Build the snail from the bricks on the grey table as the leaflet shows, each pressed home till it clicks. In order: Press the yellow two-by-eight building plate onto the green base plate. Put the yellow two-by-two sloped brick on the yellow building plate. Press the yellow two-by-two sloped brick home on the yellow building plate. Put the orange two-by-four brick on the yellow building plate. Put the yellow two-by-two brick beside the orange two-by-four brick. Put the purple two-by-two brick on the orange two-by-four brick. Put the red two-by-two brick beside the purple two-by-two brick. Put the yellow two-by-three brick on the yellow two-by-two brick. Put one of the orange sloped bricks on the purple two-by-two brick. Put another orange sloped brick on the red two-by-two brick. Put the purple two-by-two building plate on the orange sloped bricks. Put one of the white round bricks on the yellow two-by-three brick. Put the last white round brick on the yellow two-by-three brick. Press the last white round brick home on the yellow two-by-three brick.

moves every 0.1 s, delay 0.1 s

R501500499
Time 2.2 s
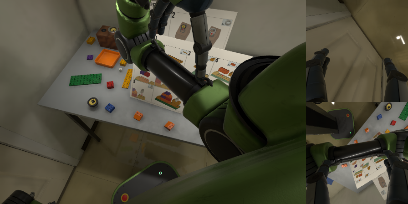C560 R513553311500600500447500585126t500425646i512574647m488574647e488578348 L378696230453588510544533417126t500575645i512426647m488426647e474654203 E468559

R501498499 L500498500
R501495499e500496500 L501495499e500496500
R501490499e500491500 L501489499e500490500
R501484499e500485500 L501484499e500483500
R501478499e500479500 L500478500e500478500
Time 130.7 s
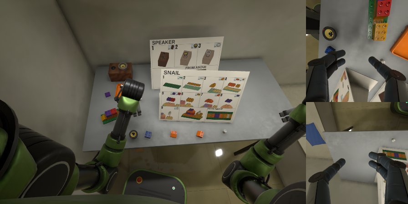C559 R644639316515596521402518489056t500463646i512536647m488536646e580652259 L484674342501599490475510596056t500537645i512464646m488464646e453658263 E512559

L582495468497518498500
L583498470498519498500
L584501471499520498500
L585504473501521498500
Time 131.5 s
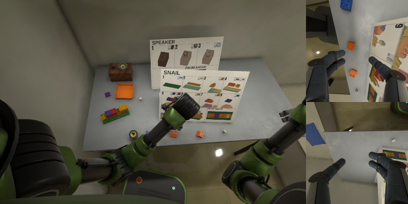C559 R644639316515596521402518489056t500463646i512536647m488536646e580652259 L537676325497600491518509598056t500537645i512464646m488464646e470655270 E512559

L583517478506520497500
L571524481506517497500
L555530484506514497500
L534532489
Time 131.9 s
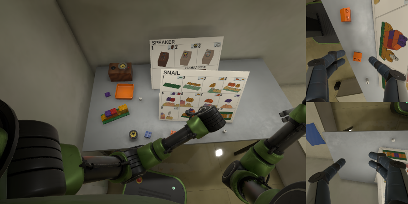C559 R644639316515596521402518489056t500463646i512536647m488536646e579652259 L563684318498600499539502592056t500537645i512464646m488464646e480652270 E512559

L517529494
L506520497501502498500
L501511499
hold
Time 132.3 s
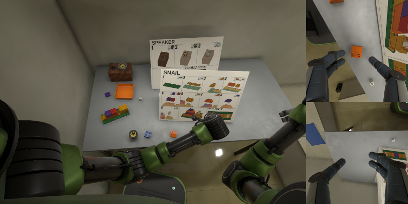C559 R644639316515596521402518489056t500463646i512536647m488536646e580652259 L566690318499600500541500591056t500537645i512464646m488464646e481652269 E512559

hold
hold
hold
L498508499t500495500i500505500m500505500
L498516498
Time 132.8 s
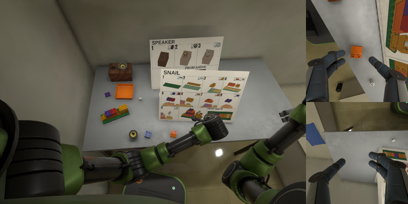C559 R644639316515596521402518489056t500463646i512536647m488536646e580652259 L566692318500600500541500591052t500535645i512466646m488466646e480652269 E512559

L498522498500501500500t500495500
L498520499t500495500i500505500m500505500
L498514499t500495500i500505500m500505500
Lt500495500
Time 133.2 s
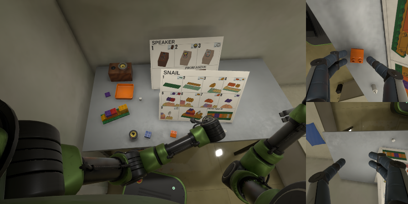C559 R644639316515596521402518489056t500463646i512536647m488536646e580652259 L565698317500600500542500591041t500529646i512472646m488472646e479653268 E512559

Lt500495500i500505500m500505500
Lt500495500i500504500m500505500
Lt500495500i500504500
Lt500495500i500504500m500504500
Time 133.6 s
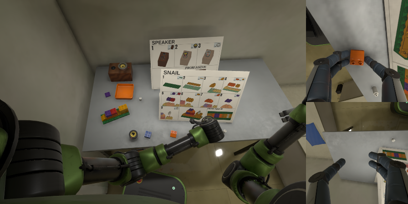C559 R644639316515596521402518489056t500463646i512536647m488536646e580652259 L565698317500600500542500591031t500524646i512476646m488476646e479653268 E512559

Lt500495500i500504500m500504500
Lt500499500i500499500m500500501
Lt500487495i500509497m500509497
Lt500475488i500519493m500519493
L498492500t500467482i500527489m500527488
